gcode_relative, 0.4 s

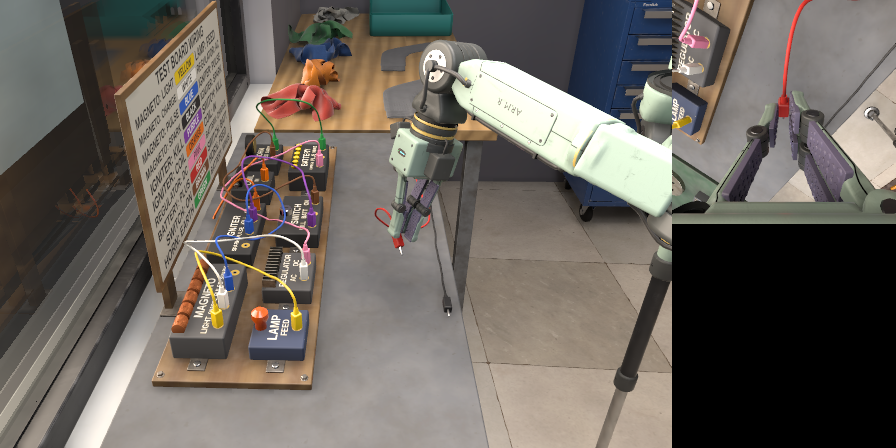R 639 68 109, 24 7 -97, -84 -48 -24, 11. Base. Camera 697 854 594, 5 -85 -52, -100 -4 -2

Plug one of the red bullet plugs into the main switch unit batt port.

G91 G1 X24.9 Y-34.9 Z4.0 A-12.1 B-7.2 C8.9 S0.0
